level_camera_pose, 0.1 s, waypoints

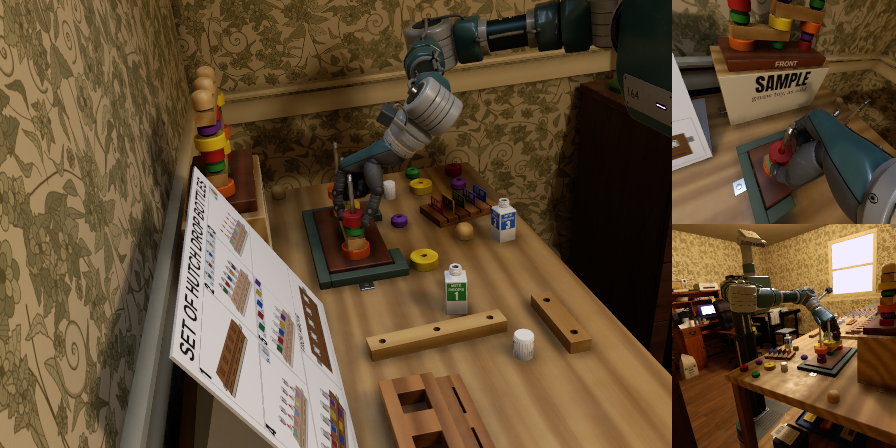R -19 476 958, -25 91 -32, -80 -1 59, 21, tips 15 20 124, 15 69 126, 7 45 63, -10 43 56, -22 42 51. Base. Camera 572, -5 45 89, 100 10 0
R495619490475591468420499559021t500500500i500500500m500500500r500500500l500500500 B500500500

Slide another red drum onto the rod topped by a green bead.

R498616490475591468420499559024t500498500i500502500 B499499500
